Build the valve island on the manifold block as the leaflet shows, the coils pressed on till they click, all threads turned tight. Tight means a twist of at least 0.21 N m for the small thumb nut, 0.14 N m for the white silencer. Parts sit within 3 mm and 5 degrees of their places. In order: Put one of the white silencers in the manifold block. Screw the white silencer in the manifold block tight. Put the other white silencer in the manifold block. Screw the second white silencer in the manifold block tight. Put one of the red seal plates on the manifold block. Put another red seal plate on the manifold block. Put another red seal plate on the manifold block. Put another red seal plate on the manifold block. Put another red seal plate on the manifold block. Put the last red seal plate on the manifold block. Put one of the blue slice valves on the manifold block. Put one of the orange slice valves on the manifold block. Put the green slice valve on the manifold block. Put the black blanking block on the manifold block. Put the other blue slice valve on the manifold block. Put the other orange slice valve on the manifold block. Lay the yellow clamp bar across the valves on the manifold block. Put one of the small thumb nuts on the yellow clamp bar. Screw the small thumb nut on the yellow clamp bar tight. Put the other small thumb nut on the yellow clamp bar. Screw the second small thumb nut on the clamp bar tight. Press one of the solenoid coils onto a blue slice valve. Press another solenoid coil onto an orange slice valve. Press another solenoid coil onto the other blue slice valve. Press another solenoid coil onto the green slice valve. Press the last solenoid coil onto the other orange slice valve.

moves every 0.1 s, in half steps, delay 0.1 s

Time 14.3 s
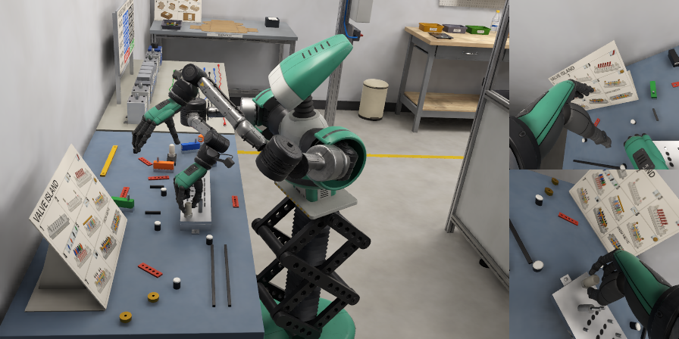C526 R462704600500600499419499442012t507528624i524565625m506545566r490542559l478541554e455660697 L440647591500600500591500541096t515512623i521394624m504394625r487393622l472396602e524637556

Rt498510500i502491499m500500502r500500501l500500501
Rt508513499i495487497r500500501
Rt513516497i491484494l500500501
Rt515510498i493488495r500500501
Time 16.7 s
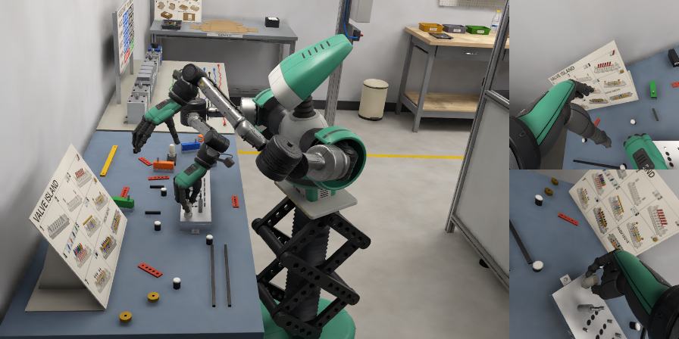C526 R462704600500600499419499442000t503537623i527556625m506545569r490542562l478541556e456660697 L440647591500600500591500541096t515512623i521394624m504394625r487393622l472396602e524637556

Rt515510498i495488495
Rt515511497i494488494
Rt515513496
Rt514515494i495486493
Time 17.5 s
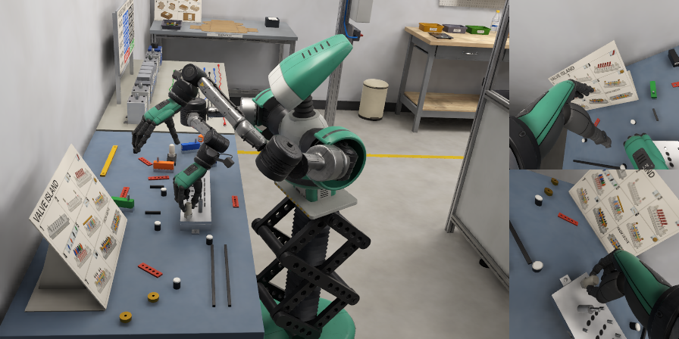C526 R462704600500600499419499442007t513531624i517561625m506545569r490542562l478541556e455660697 L440647591500600500591500541096t515512623i521394624m504394625r487393622l472396602e524637556

Rt503498500i498502500
Rt502495500i498505500
Rt500496500i500504500
Rt493498500i505502500
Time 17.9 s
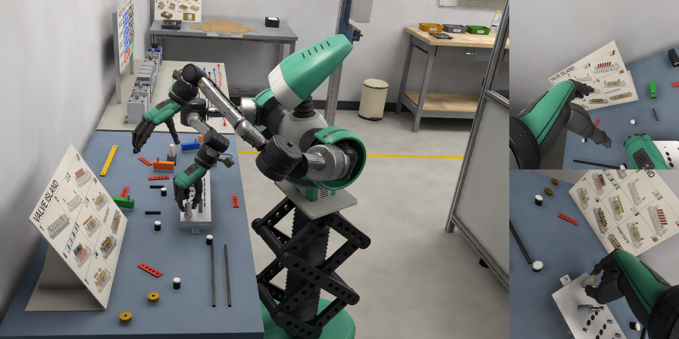C526 R462704600500600499419499442012t516528624i515565625m506545569r490542562l478541556e455660697 L440647591500600500591500541096t515512623i521394624m504394625r487393622l472396602e524637556

R500500500t488503500i511497500
Rt486507500i513494500
Rt491508499i509492499
Rt500510499i501490498
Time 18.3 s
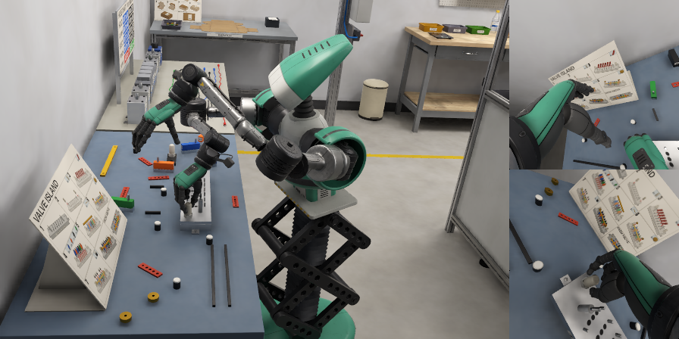C526 R462704600500600499419499442008t502531624i528562625m506545569r490542562l478541556e456660697 L440647591500600500591500541096t515512623i521394624m504394625r487393622l472396602e525637556

Rt510514498i494486496
Rt513516497i491484494
Rt514510499i493488496
Rt514510498i494489495
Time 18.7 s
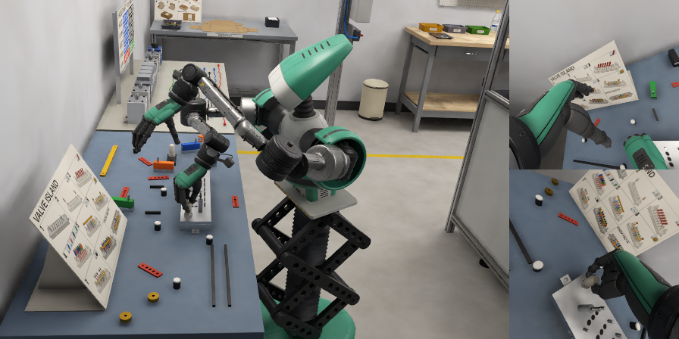C526 R462704600500600499419499442000t503537624i526556625m506545569r490542562l478541556e456660697 L440647591500600500591500541096t515512623i521394624m504394625r487393622l472396602e524637556

Rt515511497
Rt515513496i495487494
Rt514515494i495486493
Ri495485493
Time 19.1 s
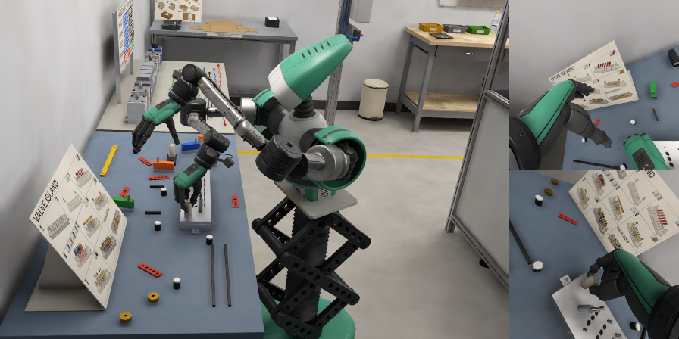C526 R462704600500600499419499442004t508533624i523559625m506545569r490542562l478541556e455660697 L440647591500600500591500541096t515512623i521394624m504394625r487393622l472396602e524637556

Rt512518493
Ri498483493
hold
Rt503499499i498501500
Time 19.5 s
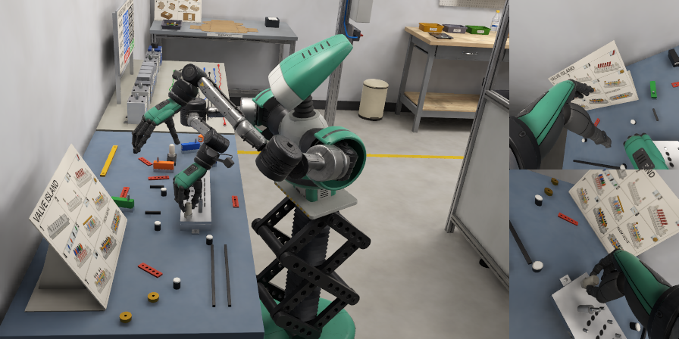C526 R462704600500600499419499442008t514531624i516561625m506545569r490542562l478541556e455660697 L440647591500600500591500541096t515512623i521394624m504394625r487393622l472396602e524637556

Rt501496499i499504500
Rt500496499i500504500
Rt496498500i504502500
Rt490501500i510499500
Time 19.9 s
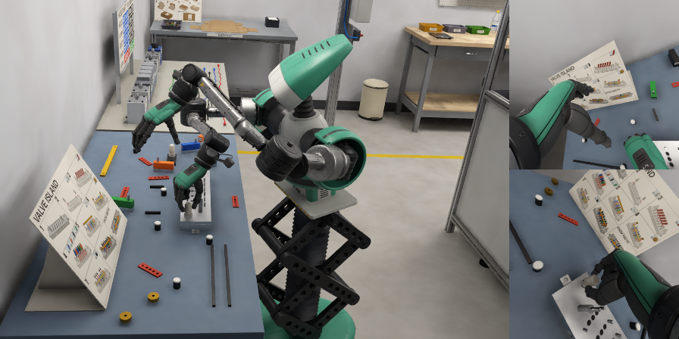C526 R462704600500600499419499442013t516527623i515565625m506545569r490542562l478541556e455660697 L440647591500600500591500541096t515512623i521394624m504394625r487393622l472396602e524637556

Rt486505500i513495500
Rt488507500i511493500
Rt496509500i504492499
Rt506513499i496488497
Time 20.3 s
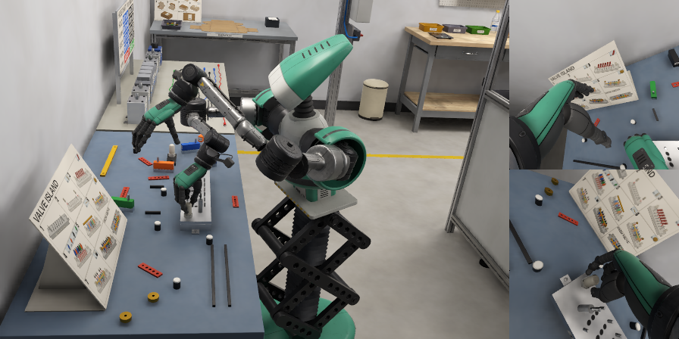C526 R462704600500600499419499442006t501532624i530560625m506545569r490542562l478541556e456660697 L440647591500600500591500541096t515512623i521394624m504394625r487393622l472396602e524637556

Rt513516497i492484494
Rt515510498i493488495
hold
Ri494488495
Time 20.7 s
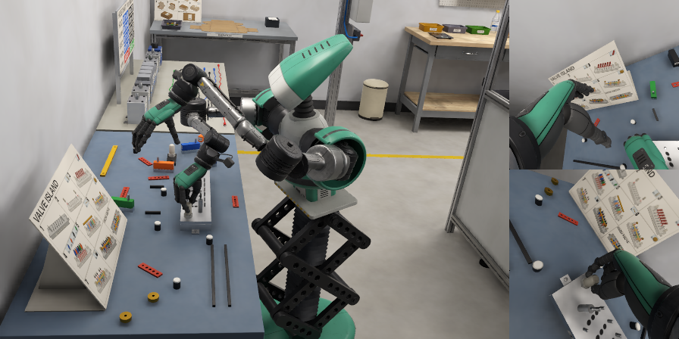C526 R462704600500600499419499442000t504536624i527556625m506545569r490542562l478541556e456660697 L440647591500600500591500541096t515512623i521394624m504394625r487393622l472396602e524637556

Rt514512496i494487494
Rt514514495
Rt514515494i494486493
Rt513517494
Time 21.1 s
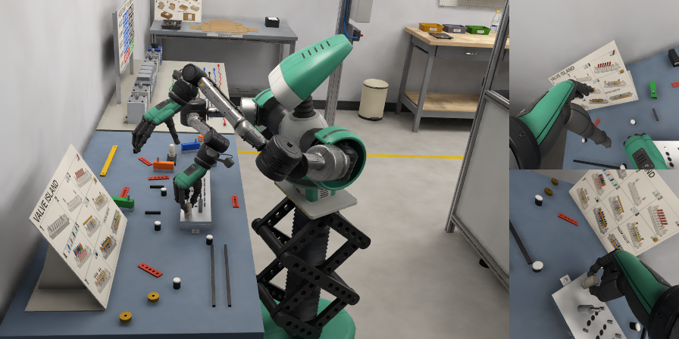C526 R462704600500600499419499442004t507533624i523559625m506545569r490542562l478541556e455660697 L440647591500600500591500541096t515512623i521394624m504394625r487393622l472396602e524637556

Rt513518493
hold
Rt503500499i498500500
Rt501497500i498503500
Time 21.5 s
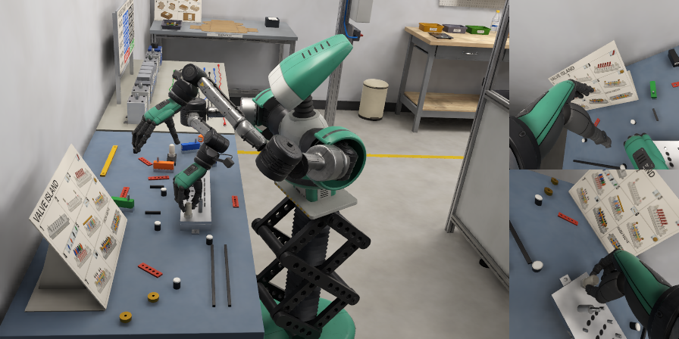C526 R462704600500600499419499442008t516531624i517562625m506545569r490542562l478541556e455660697 L440647591500600500591500541096t515512623i521394624m504394625r487393622l472396602e524637556

Rt500496500i498504500
Rt498497500i501503500
Rt492499500i507501500
Rt487504500i512497500
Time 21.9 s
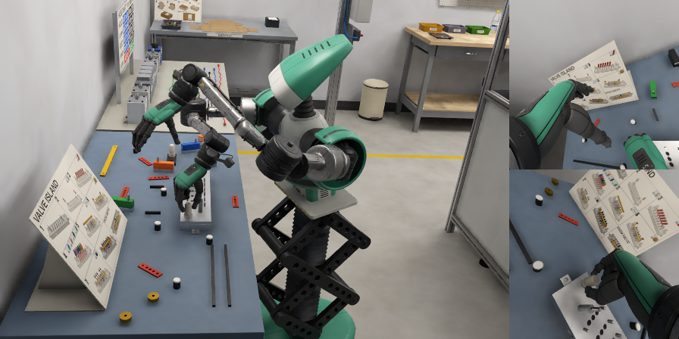C526 R462704600500600499419499442014t515527624i516566625m506545569r490542562l478541556e455660697 L440647591500600500591500541096t515512623i521394624m504394625r487393622l472396602e524637556

Rt487507500i513493500
Rt492508499i507492499
Rt502511499i499489498
Rt511515498i493485495
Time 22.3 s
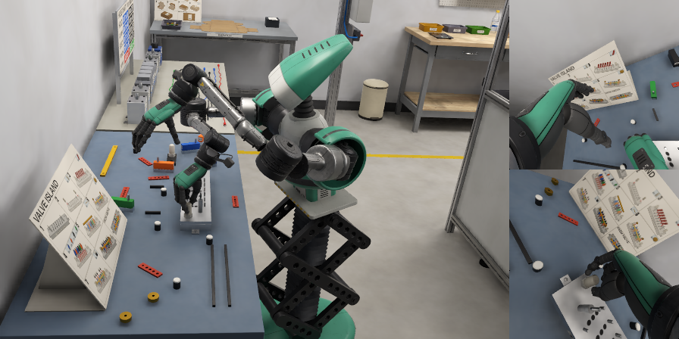C526 R462704600500600499419499442003t501534624i530558625m506545569r490542562l478541556e456660697 L440647591500600500591500541096t515512623i521394624m504394625r487393622l472396602e524637556

Rt513516497i492484494
Rt515510498i494488495
Ri494488495
Rt515511497i493488494
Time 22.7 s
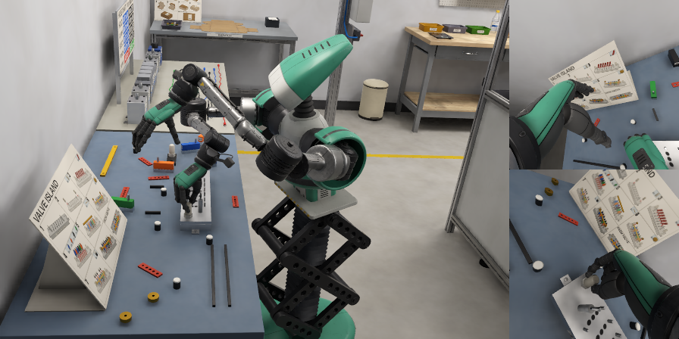C526 R462704600500600499419499442000t504536624i527555625m506545569r490542562l478541556e456660697 L440647591500600500591500541096t515512623i521394624m504394625r487393622l472396602e524637556

Rt514513496
Rt514515494i494486493
Ri495485493
Rt512518493
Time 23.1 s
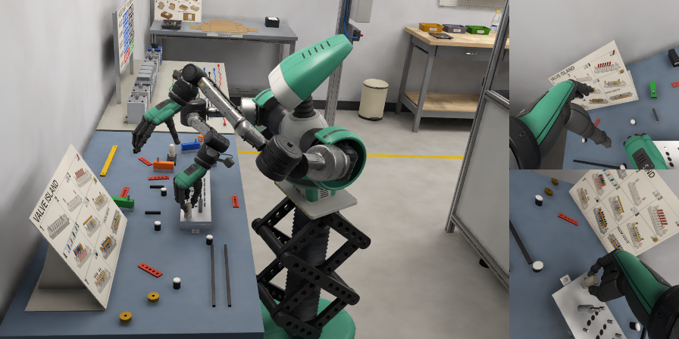C526 R462704600500600499419499442006t509532624i522560625m506545569r490542562l478541556e455660697 L440647591500600500591500541096t515512623i521394624m504394625r487393622l472396602e524637556

hold
Rt508520493
Rt501499499i499502500
Rt500495500i498505500
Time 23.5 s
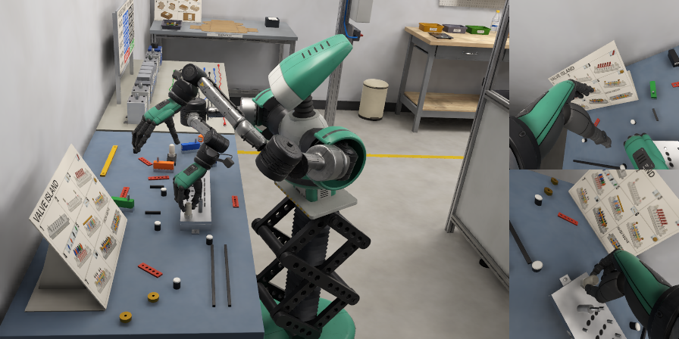C526 R462704600500600499419499442008t516531624i516562625m506545569r490542562l478541556e455660697 L440647591500600500591500541096t515512623i521394624m504394625r487393622l472396602e524637556

Rt499495500i499504500
Rt494498500i504502500
R500500500t489502500i511498500
Rt486506500i513494500
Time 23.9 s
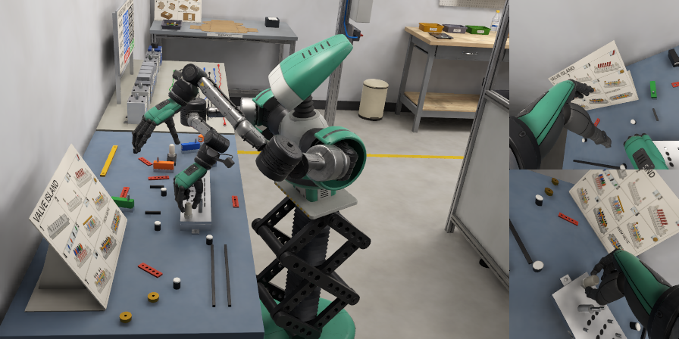C526 R462704600500600499419499442014t512527624i518566625m506545569r490542562l478541556e455660697 L440647591500600500591500541096t515512623i521394624m504394625r487393622l472396602e525637556

Rt490508499i510493499
Rt498510499i502491498
Rt508513498i495487496
Rt513515497i492484494
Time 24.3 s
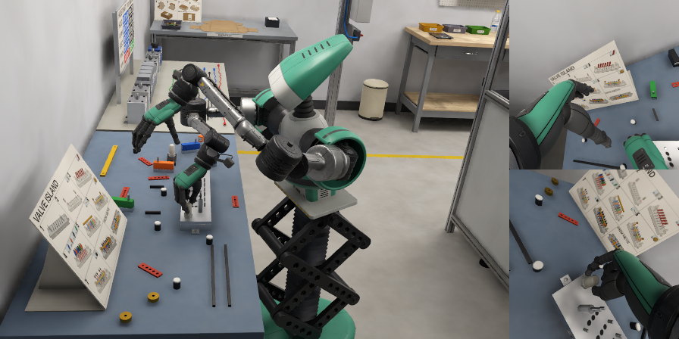C526 R462704600500600499419499442000t501535623i529556624m506545569r490542562l478541556e456660697 L440647591500600500591500541096t515512623i521394624m504394625r487393622l472396602e524637556

Rt515510498i494488496
Rt514510498i494489496
Rt514511497i494488495
Rt514513496
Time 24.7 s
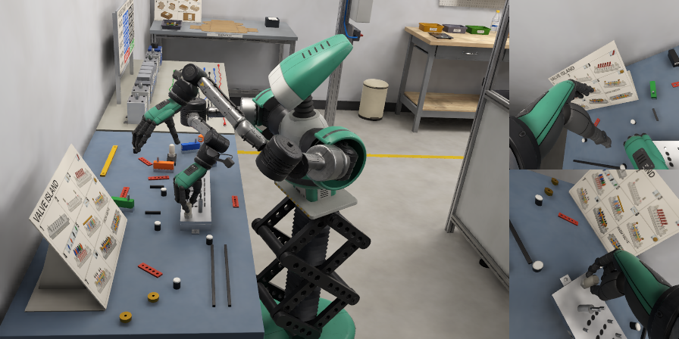C526 R462704600500600499419499442002t505534624i526557625m506545569r490542562l478541556e456660697 L440647591500600500591500541096t515512623i521394624m504394625r487393622l472396602e524637556

Rt514515495i495487493
Rt514516494i495486493
Rt513518493i495485493
hold
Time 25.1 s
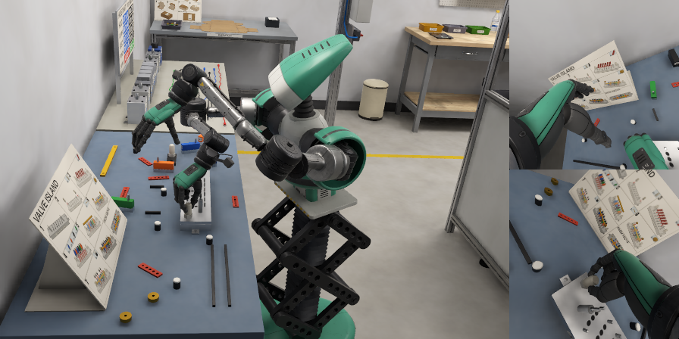C526 R462704600500600499419499442006t510532624i521560625m506545569r490542562l478541556e455660697 L440647591500600500591500541096t515512623i521394624m504394625r487393622l472396602e524637556

Rt510519493
Rt503500499i497501500
Rt502497499i497504500
Rt501496500i498505500
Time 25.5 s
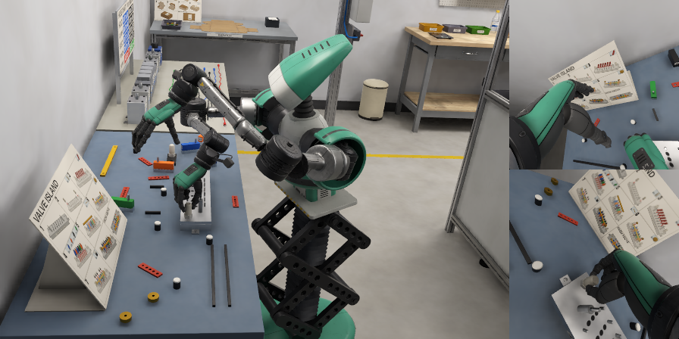C526 R462704600500600499419499442009t515530624i516562625m506545569r490542562l478541556e455660697 L440647591500600500591500541096t515512623i521394624m504394625r487393622l472396602e524637556

Rt498497500i502503500
Rt491500500i508500500
Rt487504500i513496500
Rt487507500i512493500
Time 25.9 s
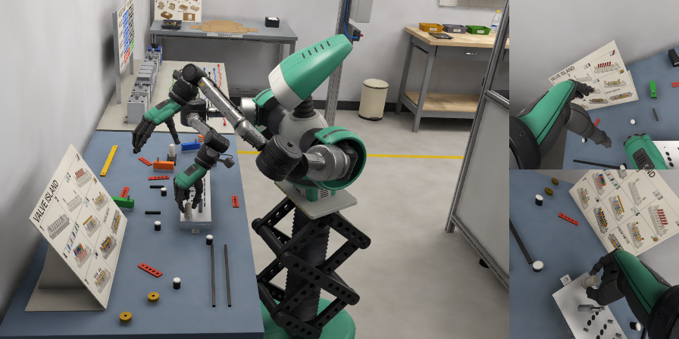C526 R462704600500600499419499442013t510527624i521565625m506545569r490542562l478541556e456660697 L440647591500600500591500541096t515512623i521394624m504394625r487393622l472396602e525637556

Rt494509500i506492499
Rt504512499i497489497
Rt512515498i492485495
Rt513515497i492485495
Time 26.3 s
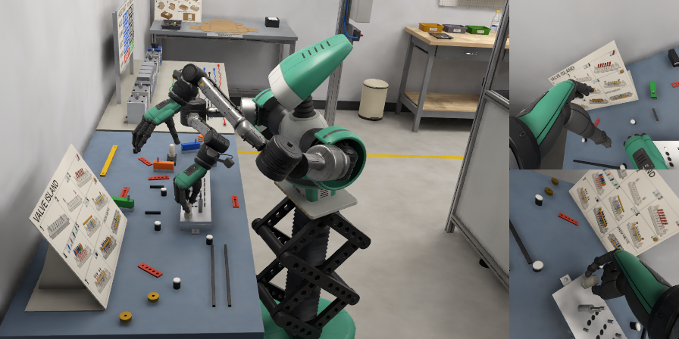C526 R462704600500600499419499442000t502536624i528556624m506545569r490542562l478541556e456660697 L440647591500600500591500541096t515512623i521394624m504394625r487393622l472396602e524637556

Rt515510498i495489496
Rt515511497i495489495
Rt515512496i495488494
Rt514514495
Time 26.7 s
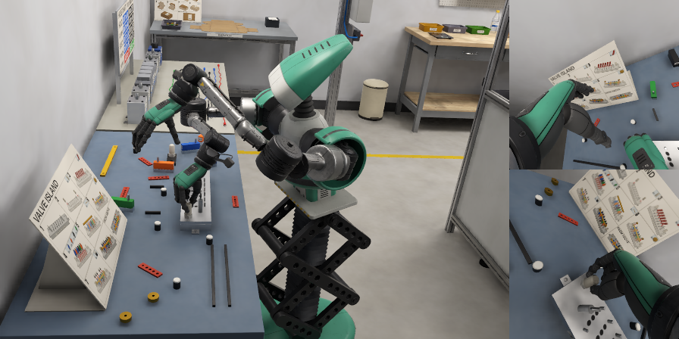C526 R462704600500600499419499442003t505534624i525557625m506545569r490542562l478541556e456660697 L440647591500600500591500541096t515512623i521394624m504394625r487393622l472396602e524637556

Rt513516494i495486493
Rt512517494
Rt512518493i496484493
hold
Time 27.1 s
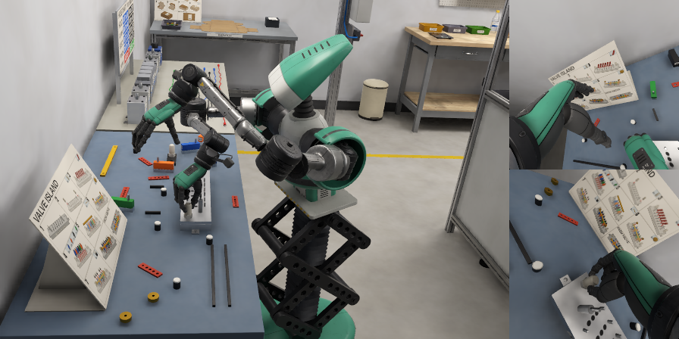C526 R462704600500600499419499442007t511531624i520560625m506545569r490542562l478541556e455660697 L440647591500600500591500541096t515512623i521394624m504394625r487393622l472396602e524637556

Ri500483494
Rt502498499i499503500
Rt500496499i499505500
Rt498496500i500505500
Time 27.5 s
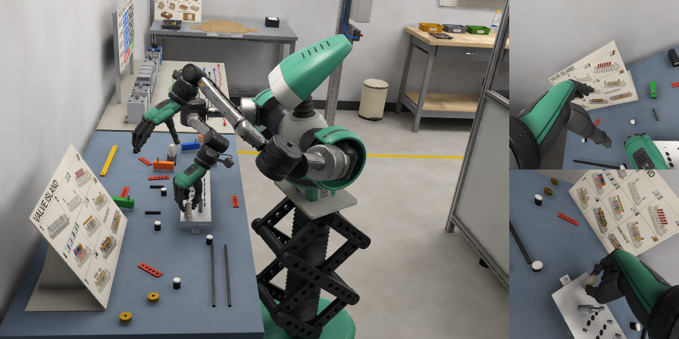C526 R462704600500600499419499442010t516529624i516563625m506545569r490542562l478541556e455660697 L440647591500600500591500541096t515512623i521394624m504394625r487393622l472396602e524637556

Rt493498500i506502500
Rt488502500i511497500
Rt486507500i513493500
Rt491508500i509492500
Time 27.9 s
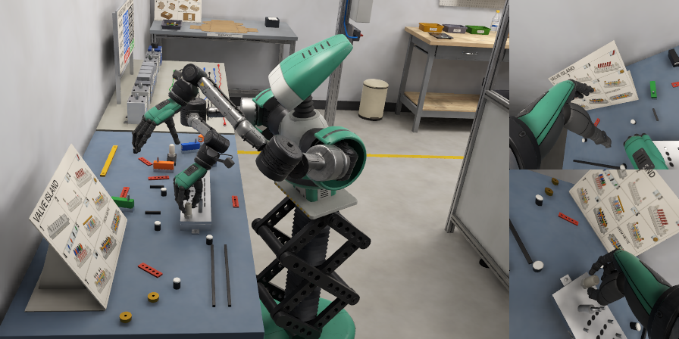C526 R462704600500600499419499442012t506528624i524564625m506545569r490542562l478541556e456660697 L440647591500600500591500541096t515512623i521394624m504394625r487393622l472396602e525637556

Rt500510500i501491499
Rt510514498i494486496
Rt513516497i491484494
Rt515510498i494489495
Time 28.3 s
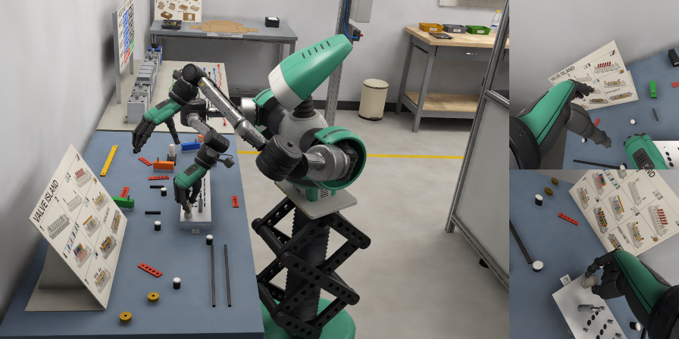C526 R462704600500600499419499442000t503537624i528555625m506545569r490542562l478541556e456660697 L440647591500600500591500541096t515512623i521394624m504394625r487393622l472396602e524637556

R500500500t515510498i494489495
Rt515511497
Rt514513496i494487494
Rt514515494i495486493
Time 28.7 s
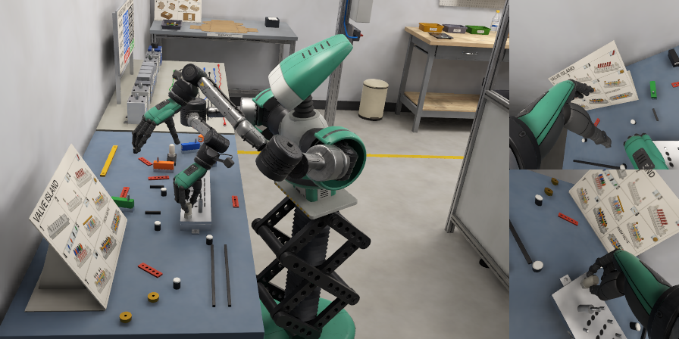C526 R462704600500600499419499442003t506534624i525558625m506545569r490542562l478541556e455660697 L440647591500600500591500541096t515512623i521394624m504394625r487393622l472396602e524637556

Rt513516494i495485493
Rt512518493
hold
hold
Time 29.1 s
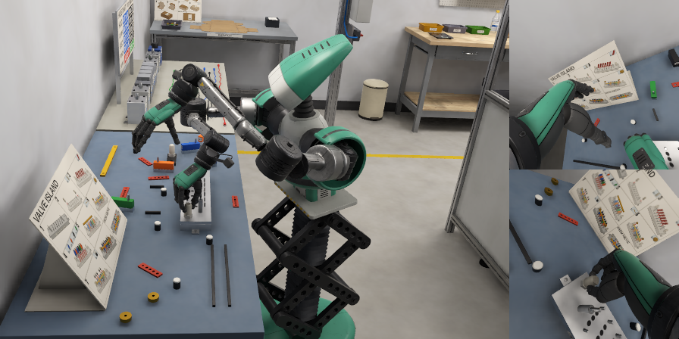C526 R462704600500600499419499442007t513531624i518561625m506545569r490542562l478541556e455660697 L440647591500600500591500541096t515512623i521394624m504394625r487393622l472396602e524637556

Rt503499500i498501500
Rt502496500i497504500
Rt502496499i498505499
Rt497497499i503503499
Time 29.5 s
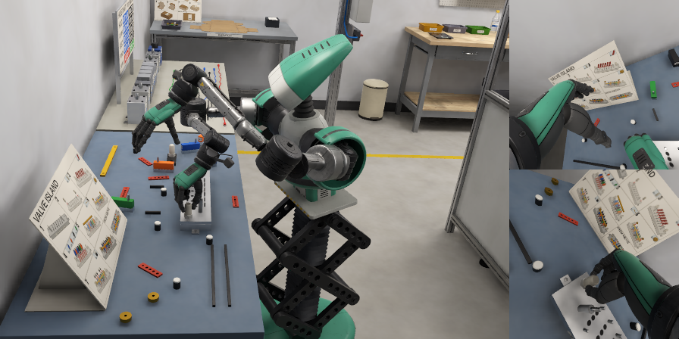C526 R462704600500600499419499442011t515529624i516564625m506545569r490542562l478541556e455660697 L440647591500600500591500541096t515512623i521394624m504394625r487393622l472396602e524637556

Rt490501500i509499500
Rt486505500i513495500
Rt487507500i511493500
Rt496509499i504492499
